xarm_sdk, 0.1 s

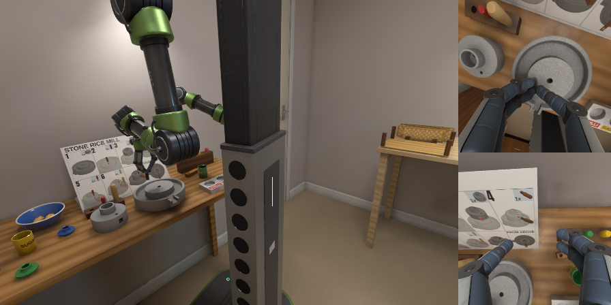R 475 -77 253, 50 -7 -87, -15 -99 0, 69, tips 0 -44 145, 12 43 146, -12 43 146. L 343 123 163, 0 10 -100, 1 -100 -10, 2, tips 0 10 145, 12 -9 146, -12 -9 147. Base. Camera -465 646 511, 55 -77 -31, -82 -56 -6
right.set_servo_cartesian([475.1, -76.8, 253.1, -179.9, -30.1, -8.7])
right.set_gripper_position(467)
right.move_thumb(0.0, -43.8, 145.5)
right.move_index(11.5, 42.6, 146.4)
right.move_middle(-11.5, 42.6, 146.4)
left.set_servo_cartesian([343.3, 123.2, 162.5, -174.5, -0.2, 0.3])
left.set_gripper_position(12)
left.move_thumb(0.0, 9.6, 145.0)
left.move_index(11.5, -9.5, 146.4)
left.move_middle(-11.5, -9.1, 146.6)
base.move(0.0, 0.0, 0.0)

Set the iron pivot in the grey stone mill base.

right.set_servo_cartesian([475.2, -76.6, 253.1, -179.9, -30.1, -8.7])
right.set_gripper_position(471)
right.move_thumb(0.0, -44.7, 145.7)
right.move_index(11.5, 43.4, 146.6)
right.move_middle(-11.5, 43.4, 146.6)
left.set_servo_cartesian([316.7, 89.8, 138.5, -175.0, 0.0, -6.9])
left.set_gripper_position(0)
left.move_thumb(0.0, 1.5, 141.6)
left.move_index(11.5, -2.9, 143.8)
left.move_middle(-11.5, -2.8, 144.0)
base.move(-0.1, 0.0, 0.0)
